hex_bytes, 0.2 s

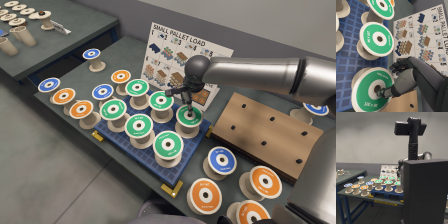R 72 457 345, 13 94 -31, -16 33 93, 58, tips 12 0 104, 17 71 105, 3 70 105, -10 71 102. Base. Camera 635, 0 82 57, 100 0 0

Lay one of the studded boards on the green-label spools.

7FA7D07908008008005A07F8836802800800800800800800800800800800800800
